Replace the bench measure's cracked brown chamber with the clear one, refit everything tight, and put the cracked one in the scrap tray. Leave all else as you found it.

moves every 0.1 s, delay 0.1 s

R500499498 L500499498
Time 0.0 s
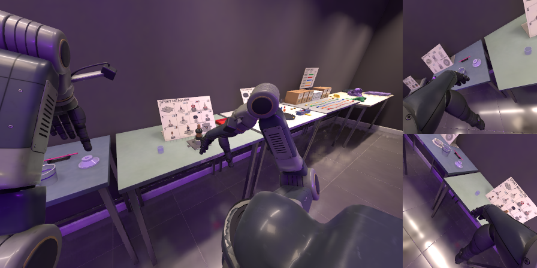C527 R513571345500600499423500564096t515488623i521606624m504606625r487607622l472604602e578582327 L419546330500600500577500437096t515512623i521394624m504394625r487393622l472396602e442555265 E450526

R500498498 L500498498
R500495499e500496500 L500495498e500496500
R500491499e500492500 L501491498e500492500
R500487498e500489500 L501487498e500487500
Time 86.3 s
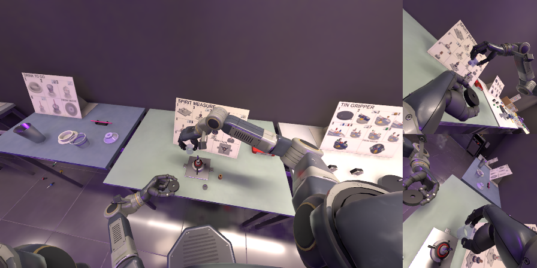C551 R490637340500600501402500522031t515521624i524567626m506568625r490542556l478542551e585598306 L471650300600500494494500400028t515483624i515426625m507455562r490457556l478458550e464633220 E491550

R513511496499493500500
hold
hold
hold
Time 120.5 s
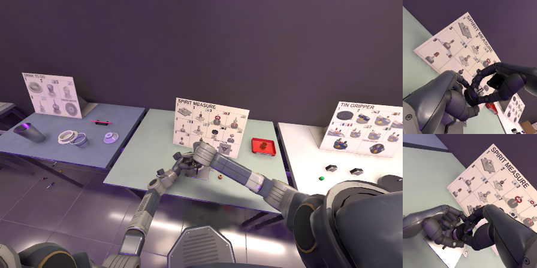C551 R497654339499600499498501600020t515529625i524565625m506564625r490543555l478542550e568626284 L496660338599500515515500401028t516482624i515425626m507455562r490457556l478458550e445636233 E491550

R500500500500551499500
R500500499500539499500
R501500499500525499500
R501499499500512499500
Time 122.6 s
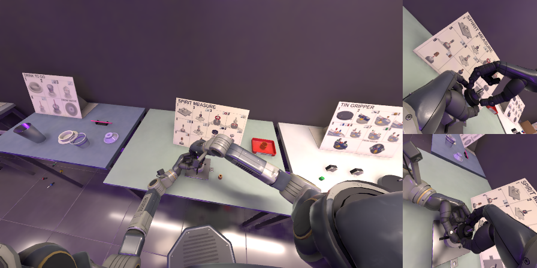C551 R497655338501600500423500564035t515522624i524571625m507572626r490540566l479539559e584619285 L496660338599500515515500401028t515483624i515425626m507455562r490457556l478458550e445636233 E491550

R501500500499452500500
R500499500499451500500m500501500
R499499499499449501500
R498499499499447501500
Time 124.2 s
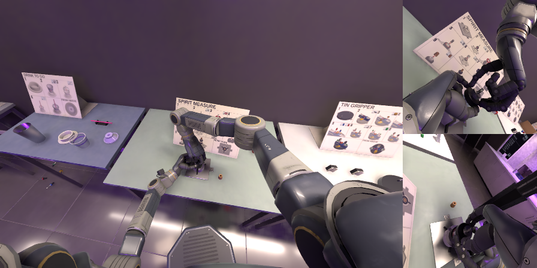C551 R498654338500600500559500419035t515522624i524572625m506572625r490540566l479539559e540584320 L497660338599500515515500401028t515483624i515425625m507455562r490457556l478458550e446636232 E491550

hold
hold
Rt500505500i500496500m500495500
R500500499501501501500
Rt500505500i500495500m500495500
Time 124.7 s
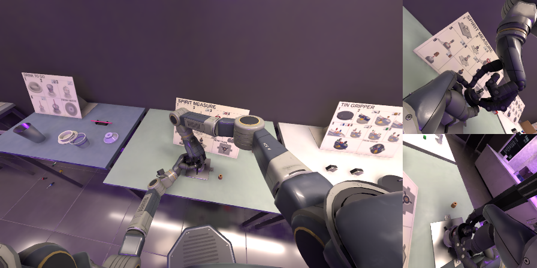C551 R498654338500600500559500419030t515524624i524569625m506569625r490540566l479539559e540584320 L497660338599500515515500401028t515483624i515425625m507455562r490457556l478458550e445636232 E491550

R501501499500500500500t500504500i500495500m500495500
Rt500504500i500495500m500495500
Rt500499500i500498500m500498500
Rt501507498i499498499m500498499r500500499
R500500499500502500500t501514496i499495498m500495497r500500497l500500497
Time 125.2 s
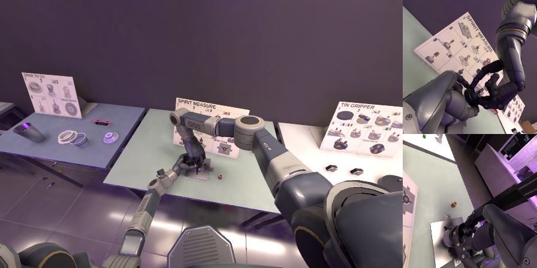C551 R498654338500600500559500419023t515526625i524565626m506565626r490540566l479539559e540584320 L496660338599500515515500401028t515483624i515425625m507455562r490457556l478458550e445636232 E491550

R500500499500511500500t502518495i499493498m499493497
R500499499500523500500r500500497
R501499499500538500500i499492498m500492497r500500497l501501498e521507499
R501500498500549500500t502513497i499493498m500494498l501501498
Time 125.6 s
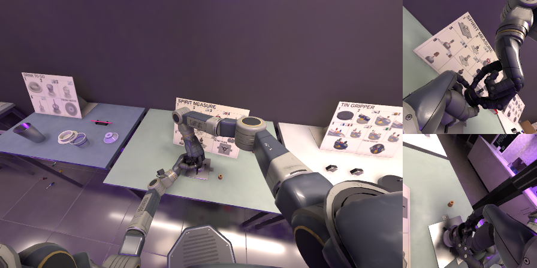C551 R497654338500600500537500407020t514529624i524565625m506564625r490540562l478540556e545586320 L497660338599500514514500401028t515483624i515425625m507455562r490457556l478458550e446636232 E491550

R501500498500554500500t502514496m500493498r500500497l501501498e544515495
R501500499500555501500t503516495i498493498m500493497l500500498
R501500499500555501500r500501497l500500498e552520484
R500500498500555500500t504516495l500500498
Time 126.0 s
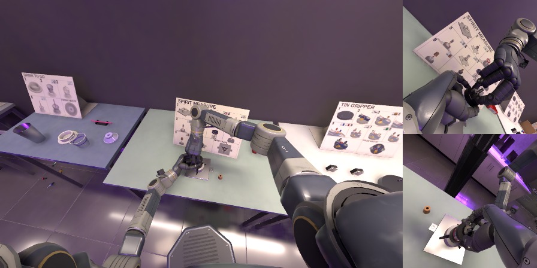C551 R497654338501600500467500406020t513529624i524564625m506564625r490540560l479541554e560592317 L496660338599500515515500401028t515483624i515425625m507455562r490457556l478458550e445636232 E491550

R500500498500555500500r500501498l500501498
R500500499500554501500e543521469
R500500499501552500500
R500500499500551500500t505516495r500501499
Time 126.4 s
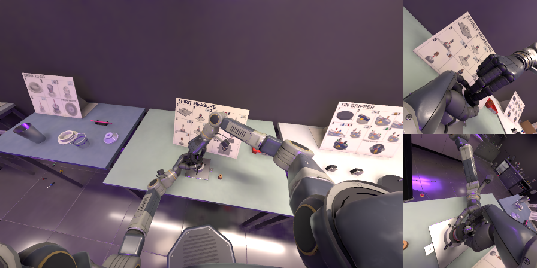C551 R497655338501600500408500461020t513529624i524564625m506564625r490541557l478541552e581601306 L496660338599500515515500401028t515483624i515425625m507455562r490457556l478458550e445636232 E491550

R500500499500549500500
R500500499500546500500
R499500499500546500500
R499500499500548500500
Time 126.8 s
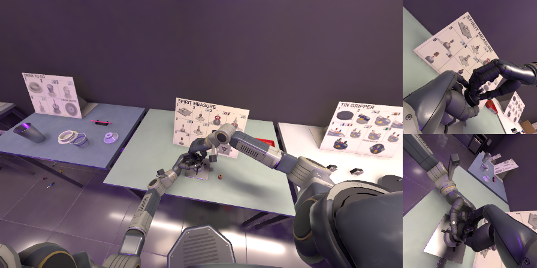C551 R497655338501600499406501533020t514529624i524564625m506564625r490542556l478541551e589608294 L496660338599500515515500401028t515483624i515425625m507455562r490457556l478458550e445636232 E491550

R499500499500550500500
R499500500500553500500
R499500500500555499500e457522494
R500500500500555499500
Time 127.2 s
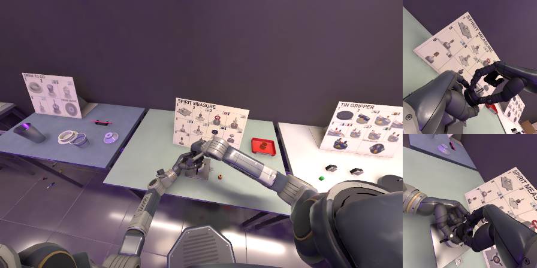C551 R497655338499600499454500589020t514529624i524564625m506564625r490542556l478541551e579622284 L496660338599500515515500401028t515483624i515425625m507455562r490457556l478458550e445636233 E491550

R500500500500555499500e453504517
R501500499500556498500
R500500500500552498500
R500500499500541499500e463490517
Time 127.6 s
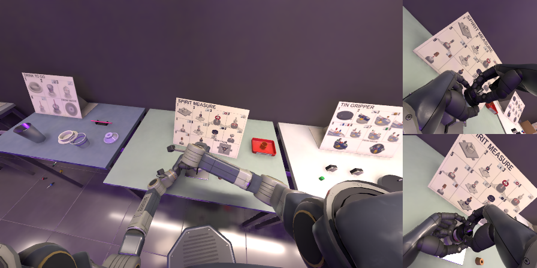C551 R497655338499600500544501590020t514528624i524564625m506564625r490542556l478541551e555624290 L496660338599500514514500401028t515483624i515425625m507455562r490457556l478458550e445636233 E491550

R500500499500529499500
R501500499499515499500t506517496i499493498r499501499
hold
hold
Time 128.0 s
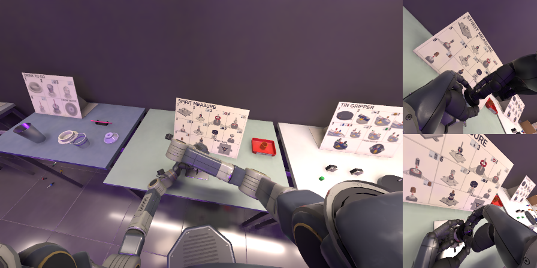C551 R498655338499600500572500569020t513529624i524564625m506564625r490542556l478541551e549622293 L497660338599500514514500401028t515483624i515425625m507455562r490457556l478458550e445636233 E491550

hold
Rt505511497i499495498m500495498
Rt501503500i500499500m500499500
Rt500499500i500501500m500501500
R500500499500498499500t500498500i500502500m500502500
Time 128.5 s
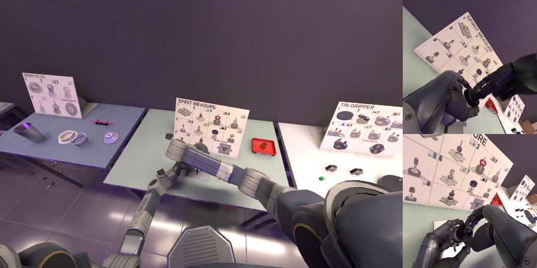C551 R497655338499600500573501569021t513528624i524564625m507565625r489543556l478542551e549622293 L496660338599500514514500401028t515483624i515425625m507455562r490457556l478458550e445636233 E491550

R500500499500489499500t500497500i500504500m500504500
R501500499500476500500t501495500i500506500m500505500r500499501l500500501 Lt501483497
R501500499500462500500t501495500m500505500r500498504e533507488
R501500498500451500500t502497500l501498505
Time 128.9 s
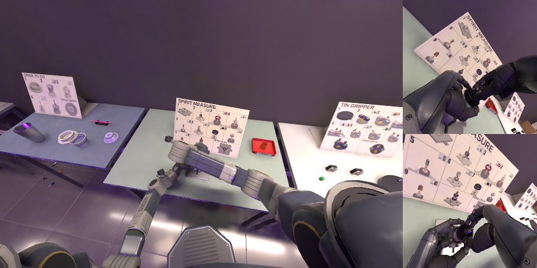C551 R498655338500600500559500581029t513524624i524568625m506569625r489542556l478542551e554623291 L497660338599500514514500401028t515483624i515425625m507455562r490457556l478458550e445636232 E491550

R501500498500446500500r500499507l501499503e545504480
R500499498500445500500t501500500i499501500l501498504
R500499499500446500500r500500504l501498503e543490492
R500499499500446500500
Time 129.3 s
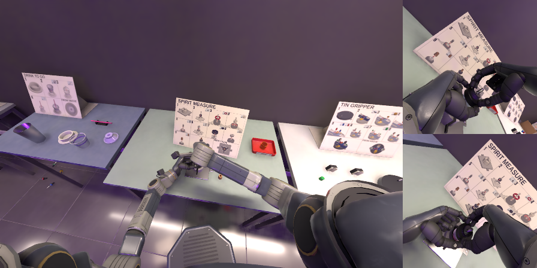C551 R497655338500600499484501599035t515521624i524571625m506572625r490540563l479540556e572625284 L496660338599500515515500401028t515483624i515425625m507455562r490457556l478458550e445636233 E491550

R500500499500447500500r500500502l500500502e538471516
R501500499500449500500
R501500499499451500500
R501500500499453501500
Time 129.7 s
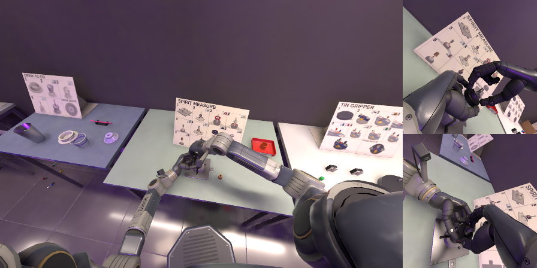C551 R497655338501600500418501557035t515521624i523572625m506572625r490540566l479539559e588614290 L496660338599500515515500401028t515483624i515425625m507455562r490457556l478458550e445636233 E491550

R500499500499453501500
R499499500499451500500m500501501
R498499499499449500500
R499499499499447500500
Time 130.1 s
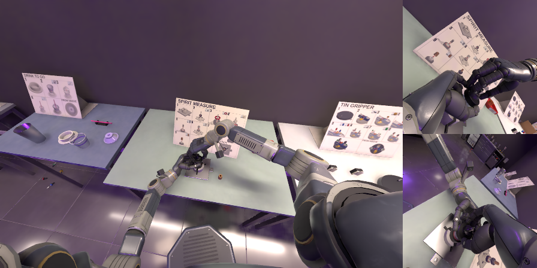C551 R498655338501600500401501488035t515521624i523572625m506571625r490540566l478539559e586603302 L496660338599500515515500401028t515483624i515425625m507455562r490457556l478458550e445636232 E491550

R499499499500446500500e456479533
R499499499500445500500m500502501
R499499499500445500500
R499499499500445500500e446479517
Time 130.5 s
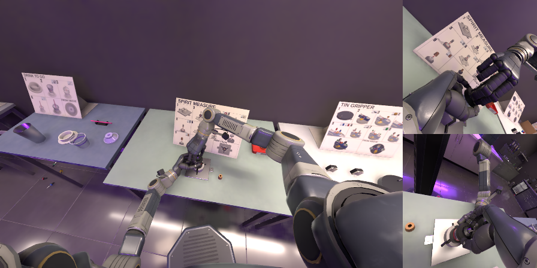C551 R498655338501600500441501419035t515521624i523572625m506572625r490540566l478539559e568594315 L496660338599500515515500401028t515483624i515425625m507455562r490457556l478458550e445636232 E491550

R500499499500445500500
R500499499501445500500m500499499
R500499499501450499500e462485502
R501499499501460499500
